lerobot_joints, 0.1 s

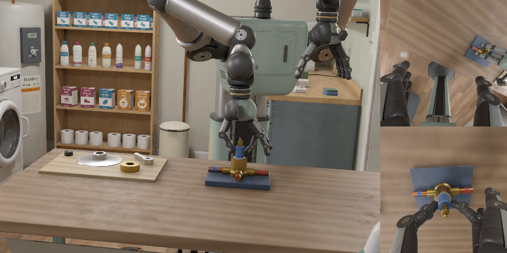R joints -54 143 46 105 -61 24 83, 532 -247 980, -1 5 -100, 35 94 4, 22, tips 0 -19 144, 23 86 142, 0 21 146, -23 78 145. L joints 143 2 -122 84 -68 55 -102, 517 0 1192, 0 0 -100, 0 -100 0, 126, tips 0 76 145, 23 -74 147, 0 -74 147, -23 -74 147. Torso joints 723. Base. Camera 1984 -813 1393, -94 27 -22, 27 96 4
{"right_j1.pos": -53.5, "right_j2.pos": 142.6, "right_j3.pos": 45.5, "right_j4.pos": 104.8, "right_j5.pos": -60.9, "right_j6.pos": 23.8, "right_j7.pos": 82.9, "right_grip.pos": 18, "right_thumb_x.pos": 0.0, "right_thumb_y.pos": -19.1, "right_thumb_z.pos": 144.1, "right_index_x.pos": 23.0, "right_index_y.pos": 85.8, "right_index_z.pos": 141.8, "right_middle_x.pos": 0.0, "right_middle_y.pos": 20.8, "right_middle_z.pos": 146.1, "right_ring_x.pos": -23.0, "right_ring_y.pos": 78.3, "right_ring_z.pos": 144.9, "left_j1.pos": 142.7, "left_j2.pos": 1.9, "left_j3.pos": -121.5, "left_j4.pos": 84.0, "left_j5.pos": -68.5, "left_j6.pos": 55.1, "left_j7.pos": -102.3, "left_grip.pos": 100, "left_thumb_x.pos": 0.0, "left_thumb_y.pos": 75.7, "left_thumb_z.pos": 144.9, "left_index_x.pos": 23.0, "left_index_y.pos": -74.0, "left_index_z.pos": 146.6, "left_middle_x.pos": 0.0, "left_middle_y.pos": -74.0, "left_middle_z.pos": 146.6, "left_ring_x.pos": -23.0, "left_ring_y.pos": -74.0, "left_ring_z.pos": 146.6, "t1.pos": 722.7, "forward.pos": 0.0, "left.pos": 0.0, "turn_left.pos": 0.0}

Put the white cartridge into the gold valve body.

{"right_j1.pos": -52.3, "right_j2.pos": 142.9, "right_j3.pos": 45.7, "right_j4.pos": 105.2, "right_j5.pos": -61.8, "right_j6.pos": 24.7, "right_j7.pos": 83.2, "right_grip.pos": 25, "right_thumb_x.pos": 0.0, "right_thumb_y.pos": -26.1, "right_thumb_z.pos": 144.1, "right_index_x.pos": 23.0, "right_index_y.pos": 88.8, "right_index_z.pos": 140.8, "right_middle_x.pos": 0.0, "right_middle_y.pos": 25.8, "right_middle_z.pos": 146.1, "right_ring_x.pos": -23.0, "right_ring_y.pos": 84.3, "right_ring_z.pos": 141.9, "left_j1.pos": 142.7, "left_j2.pos": 2.0, "left_j3.pos": -121.5, "left_j4.pos": 84.1, "left_j5.pos": -68.5, "left_j6.pos": 55.1, "left_j7.pos": -102.3, "left_grip.pos": 100, "left_thumb_x.pos": 0.0, "left_thumb_y.pos": 75.7, "left_thumb_z.pos": 144.9, "left_index_x.pos": 23.0, "left_index_y.pos": -74.0, "left_index_z.pos": 146.6, "left_middle_x.pos": 0.0, "left_middle_y.pos": -74.0, "left_middle_z.pos": 146.6, "left_ring_x.pos": -23.0, "left_ring_y.pos": -74.0, "left_ring_z.pos": 146.6, "t1.pos": 722.7, "forward.pos": 0.0, "left.pos": 0.1, "turn_left.pos": 0.0}
